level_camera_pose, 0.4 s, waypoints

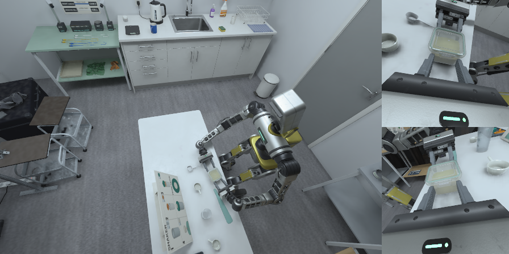R 266 1195 406, 44 26 -86, -89 0 -45, 52. L 316 1193 308, -40 45 80, 89 0 45, 52. Base. Camera 1231, 8 83 55, 100 -9 0
R566799352544526414411500455052 L579798327460545580589500545052 B500500500

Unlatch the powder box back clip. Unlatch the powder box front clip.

R566799352544526414411500455021 L579798327460546580589500545021
